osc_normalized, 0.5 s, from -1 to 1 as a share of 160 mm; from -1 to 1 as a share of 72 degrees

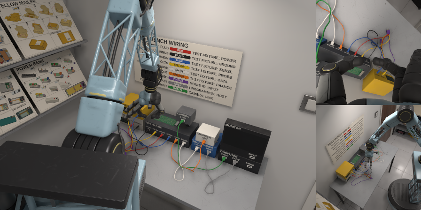R 673 -35 235, 6 7 -100, -12 99 6, 22, tips 0 -24 157, 30 123 159, 0 21 161, -30 124 157. Base. Camera -403 -237 975, 85 12 -52, 15 -99 2

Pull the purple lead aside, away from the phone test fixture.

[0.078, 0.865, -0.026, -0.019, 0.034, 0.126, 0.71, 0.000, 0.000, 0.000, 0.000, 0.000, 0.000, 0.000, 0.000, 0.000, 0.000, 0.000, 0.000, 0.000, 0.000, 0.000]
